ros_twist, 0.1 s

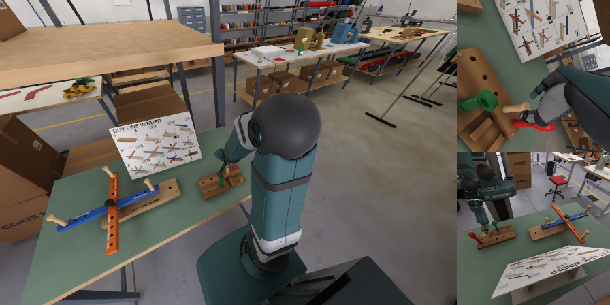R 480 -63 131, 7 -29 -95, 97 24 0, 17, tips 15 24 125, 15 70 125, 7 43 74. Base. Head -25 47. Camera 13 138 753, 62 -29 -73, -43 -90 0

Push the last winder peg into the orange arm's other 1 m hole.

twist: {linear: {x: 0.002, y: -0.003, z: -0.026}, angular: {x: 0.00, y: 0.00, z: 0.00}}
gripper: {position: 0.018}
thumb: {thumb_x: 0.000, thumb_y: 0.000, thumb_z: 0.000}
index: {index_x: 0.000, index_y: 0.000, index_z: 0.000}
middle: {middle_x: 0.000, middle_y: 0.000, middle_z: 0.000}
cmd_vel: {linear: {x: 0.000, y: 0.000}, angular: {z: 0.00}}
head: {pan: 0.00, tilt: 0.00}
